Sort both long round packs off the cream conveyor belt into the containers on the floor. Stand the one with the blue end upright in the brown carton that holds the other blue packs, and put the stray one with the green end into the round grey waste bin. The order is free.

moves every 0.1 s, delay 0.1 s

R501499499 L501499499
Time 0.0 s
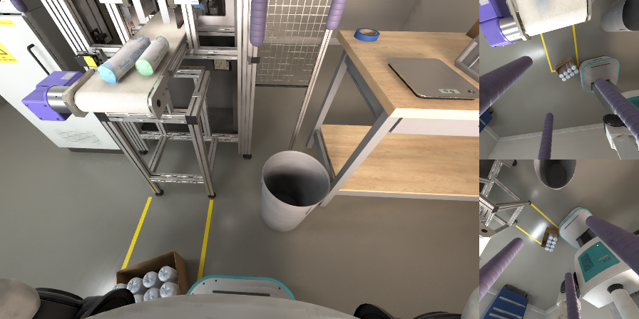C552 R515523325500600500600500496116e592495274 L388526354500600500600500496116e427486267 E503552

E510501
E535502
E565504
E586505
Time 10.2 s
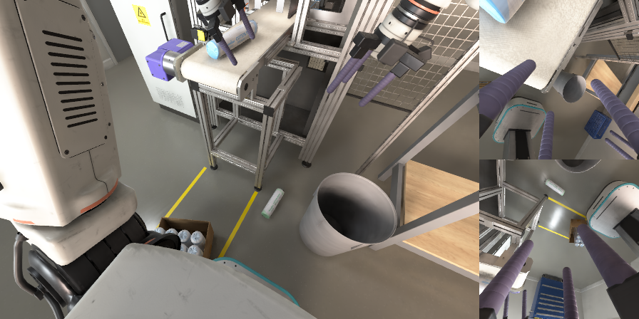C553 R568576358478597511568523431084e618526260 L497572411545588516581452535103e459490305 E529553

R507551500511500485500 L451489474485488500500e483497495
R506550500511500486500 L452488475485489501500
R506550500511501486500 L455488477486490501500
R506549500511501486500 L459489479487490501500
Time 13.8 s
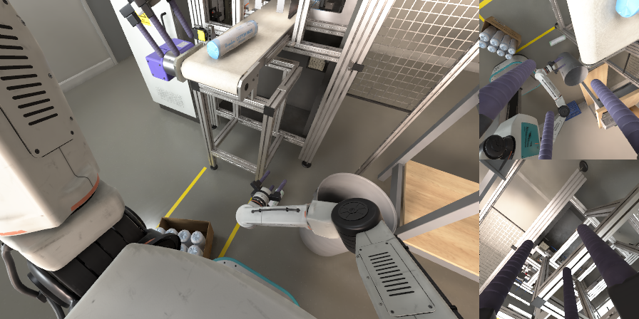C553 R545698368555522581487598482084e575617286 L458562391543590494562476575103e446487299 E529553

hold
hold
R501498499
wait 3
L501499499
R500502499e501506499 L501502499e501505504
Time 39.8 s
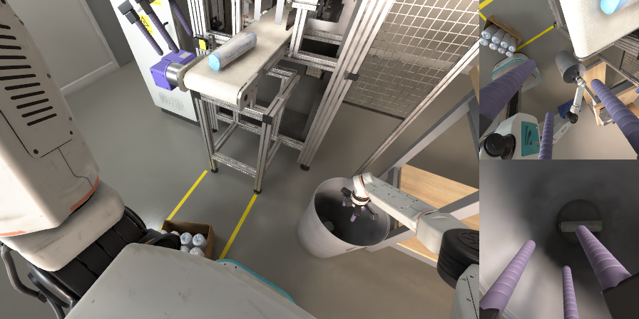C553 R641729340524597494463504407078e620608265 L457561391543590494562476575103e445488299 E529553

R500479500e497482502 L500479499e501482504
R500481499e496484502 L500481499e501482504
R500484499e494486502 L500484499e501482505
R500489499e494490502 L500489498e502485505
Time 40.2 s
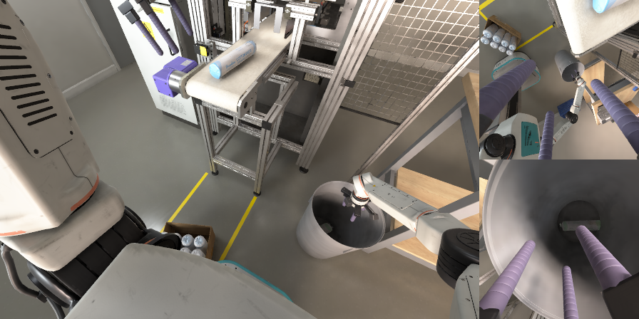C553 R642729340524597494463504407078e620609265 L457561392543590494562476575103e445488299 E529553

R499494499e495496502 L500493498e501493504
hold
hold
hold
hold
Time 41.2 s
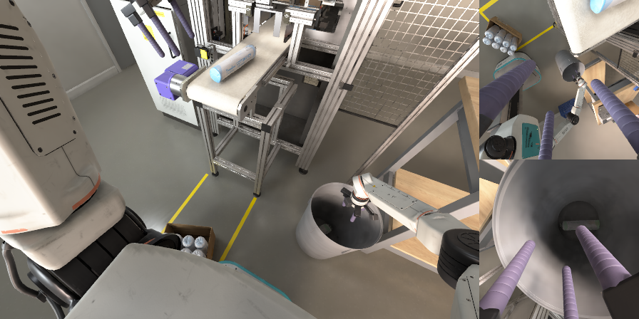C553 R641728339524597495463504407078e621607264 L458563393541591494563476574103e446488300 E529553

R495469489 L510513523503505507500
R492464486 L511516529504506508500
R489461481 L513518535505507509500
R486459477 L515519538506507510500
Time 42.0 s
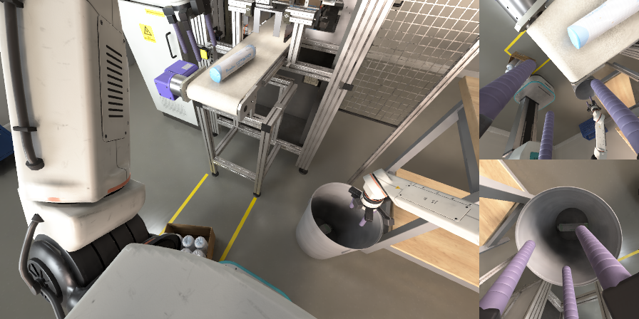C553 R632699324524597496463505407078e639582248 L468578421517599499580487558103e462503323 E529553

R485476477e508489483 L518519541508507507500
R488482481 L517518540508507506500
R492487487 L516516538508506505500
R495492491 L515515534508505504500
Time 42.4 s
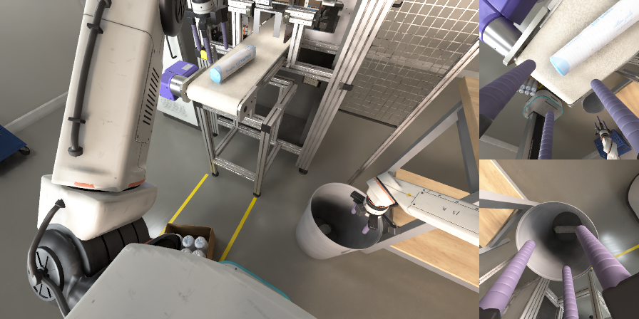C553 R625689314524597495463505407078e643576240 L476587439506600507587491548103e469518336 E529553

R497495496 L512512527507505504500
L509509521506504503500
L506505514504502502500
L504502508503501501500
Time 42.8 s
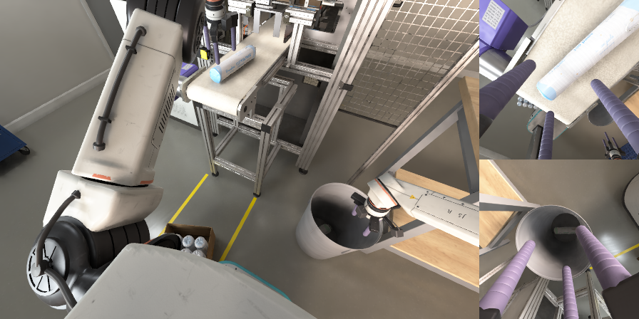C553 R624687312524597495463504407078e644575238 L481593452501599516591493541103e471531343 E529553

L501500503
R500499499 L500499500
hold
hold
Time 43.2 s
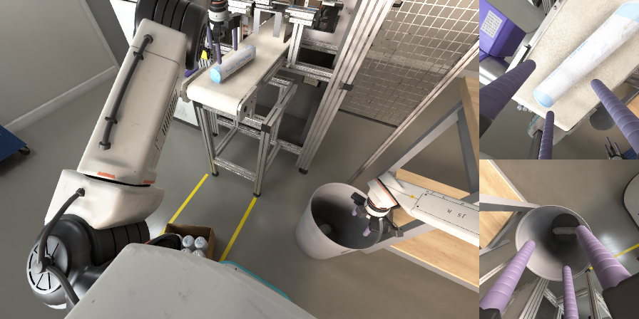C553 R624687312524597495463504407078e644575238 L482594455500598518591493540103e471534345 E529553

hold
hold
L499499497
hold
hold
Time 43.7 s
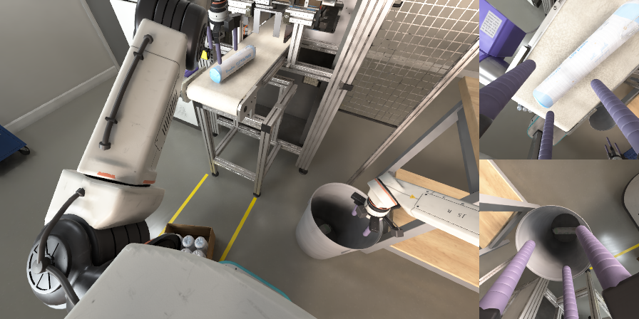C553 R624687312523597494463504407078e644575238 L482594455500598518591492540103e471534345 E529553

L499499498
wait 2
L499502498
L499507499
L499514500
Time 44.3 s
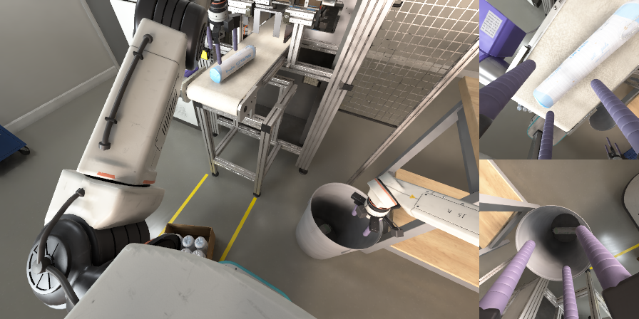C553 R624687312523597494463504407078e644575238 L482595455500598518591492540103e471534345 E529553

L500520501
L500526502
L499528503
L499526503
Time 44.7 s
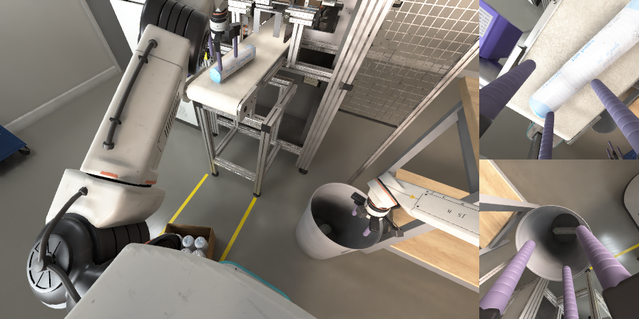C553 R624687312523597494463504407078e644575238 L482603456500598518591493540103e472537346 E529553

L500521502
L500515500
L500509500
L500504499500500499500
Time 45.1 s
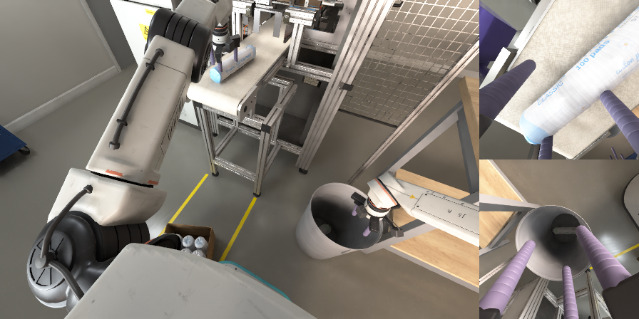C553 R624687312524597494463504407078e644574238 L482613458500598518591493540103e472542348 E529553

hold
hold
L499498497
hold
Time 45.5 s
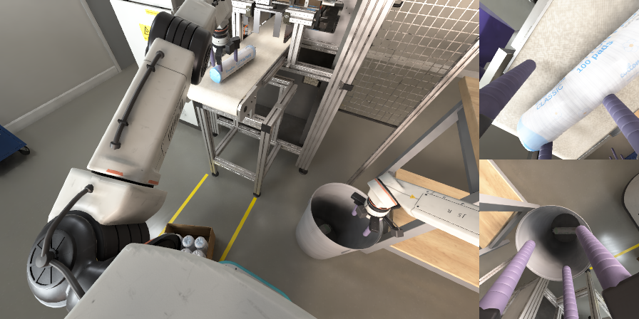C553 R624687312524597494463504407078e644575238 L482615458501598518591492540103e472544348 E529553

hold
L500499498500500500460
L500499498500500500460
L499499498500500500461
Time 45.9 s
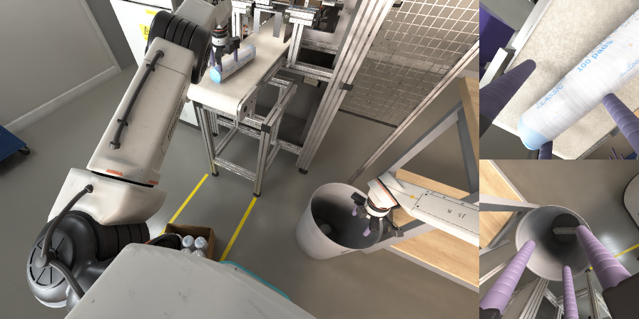C553 R624687312524597494463504407078e644575238 L482614458501598518591492540101e472543348 E529553

hold
hold
hold
hold
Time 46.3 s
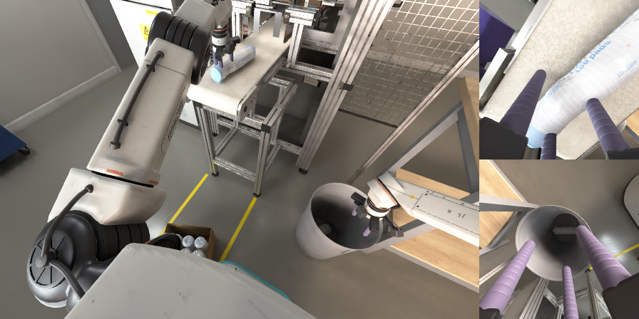C553 R624687312524597494463504407078e644575238 L482614458501598518591492540063e472544349 E529553

L499498497
L499496496
L499494495501502500500
L499494495501505500500
L499494495500508500500
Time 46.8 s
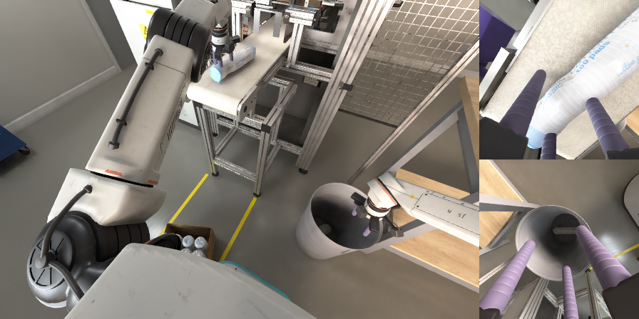C553 R624687312524597494463504407078e644575238 L482613458501598518592492539063e472541347 E529553

L498495494500510501500e500501500
L497495494500513501500e500499499
L498495493500516500500e497497500
L497497493500518500500
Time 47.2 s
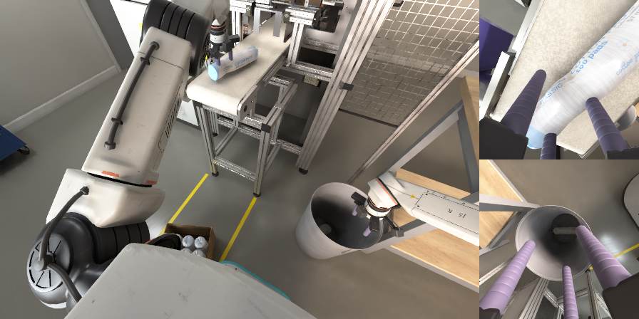C553 R624687312523597494463504407078e644574238 L481611456503598518597493524063e472537346 E529553

L497499493500518500500
L497499494500519499500
L497500494500519500500
L497499494500519500500
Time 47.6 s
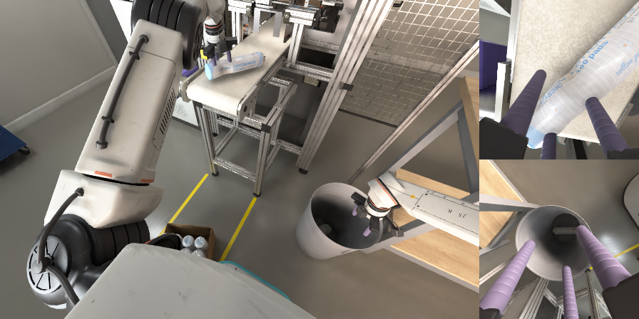C553 R624687312523597494463504407078e644574238 L480611454508598517600492496063e469534345 E529553

L497498493500519500500
L497499493500518500500
L497499494500518500500
L497499494500519500500
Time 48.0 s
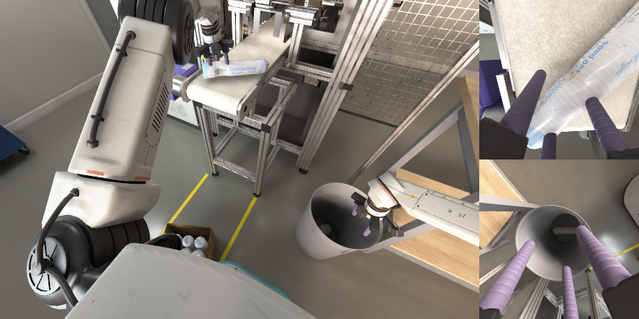C553 R624687312524597494463504407078e644574238 L479611452512598514594493468063e465532345 E529553

L497499493500519500500
L497499493499519500500
L497499493500518500500
L496500493500517500500
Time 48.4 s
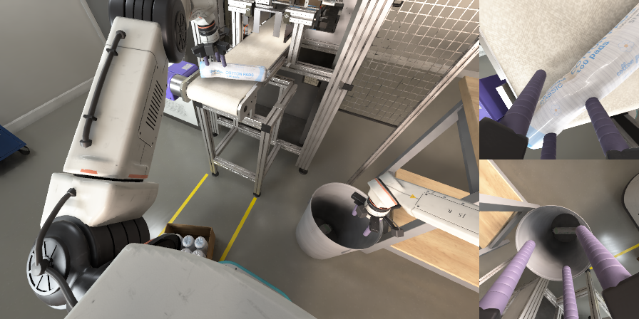C553 R624687312524597494463504407078e644574238 L478611450516598509581493442063e462533346 E529553

L497500494500516500500
L498502495500514500500
L498503495500511500500
L498503496500508500500
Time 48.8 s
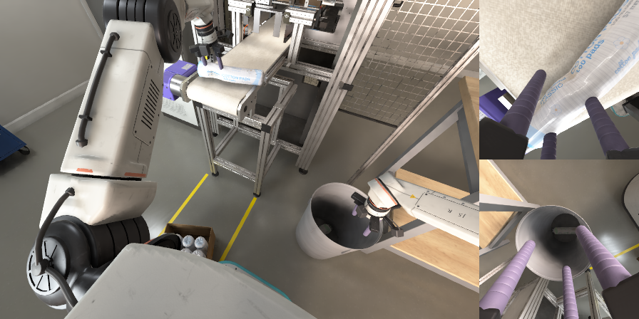C553 R624687312524597494463504407078e644574238 L477612448517598505565493424063e459534347 E529553

L499502496500506500500
L500502497
L500502498500501500500
hold
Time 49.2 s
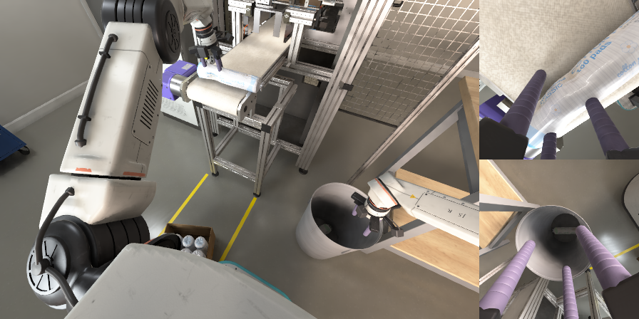C553 R624687312524597494463504407078e644574238 L477614447518598504558493419063e458534347 E529553

hold
hold
L500499498500500500540
L500499498500500500540
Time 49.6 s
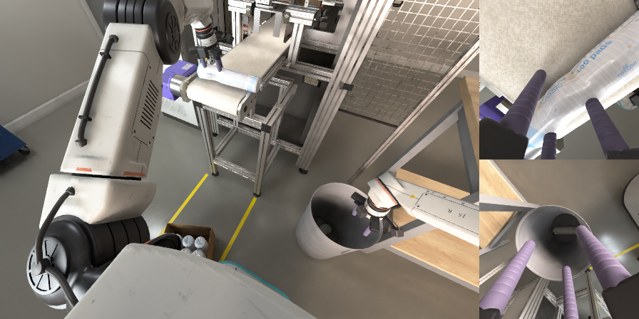C553 R624687312524597494463504407078e644574238 L477614447518598503557493418063e458535347 E529553

L500499498500500500540
L499499498500500500540
L499499498500500500536
hold
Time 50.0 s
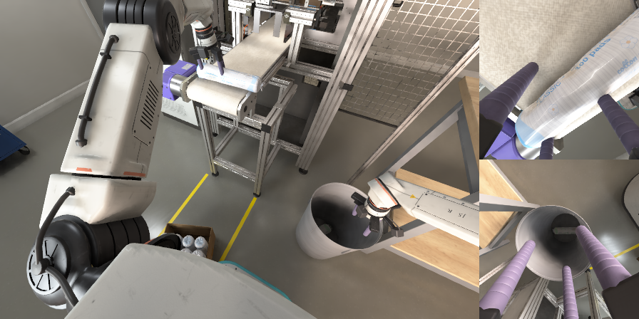C553 R624687312524597494463504407078e644574238 L477614447518598503557492418103e458535347 E529553

hold
hold
L500496499
L499492499
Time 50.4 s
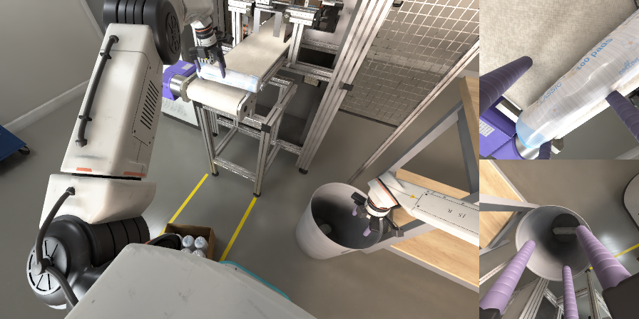C553 R624687312524597494463504407078e644574238 L476614447518598503557492418116e458535347 E529553

L498486498
L497478498
L498472496500501501500
L501468493499502502500
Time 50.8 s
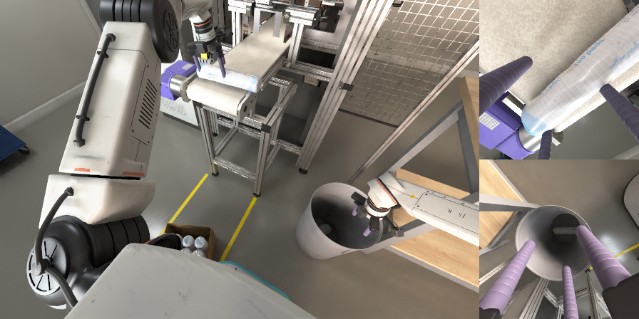C553 R624687312524597494463504407078e644574238 L476609447518598503557492418116e457534347 E529553

L505466487497503504500
L509466482496505506500
L515469475494507507500
L520474469493509509500
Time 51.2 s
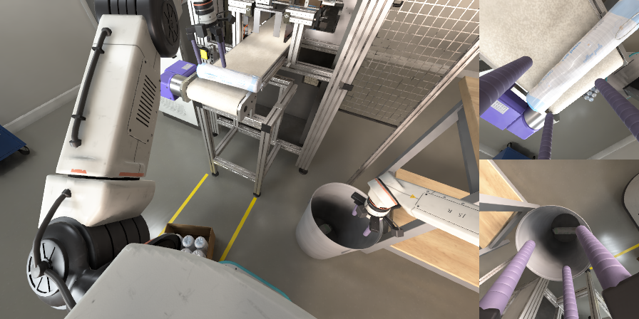C553 R624687312524597494463504407078e644574238 L478594443512599499553493416116e459530345 E529553

L523480465492510511500
L524484464491510513500e531502493
L522488466491511513500e532506495
L520491469492512513500e528509498
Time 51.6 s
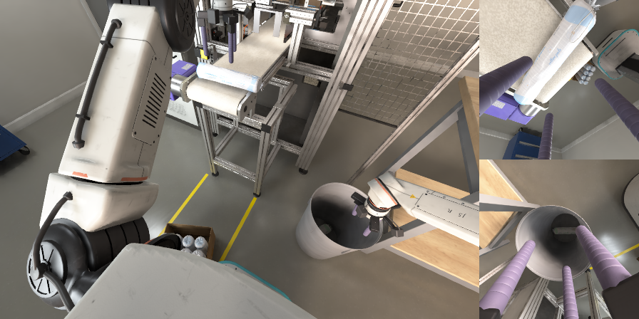C553 R624687312524597494463504407078e644574238 L487585430496599488543491410116e469526341 E529553

L517494473492511513500e525514498
L514497476492511514500
L511500479493511514500
L509503482493511513500
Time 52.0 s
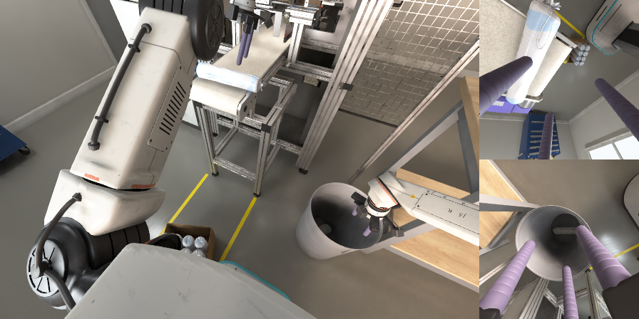C553 R624687312523597494463504407078e644574238 L495581419473594479529487405116e480528339 E529553

L507502484494511513500
L507502484494511514500
L508501484494511514500
L508502485494511514500
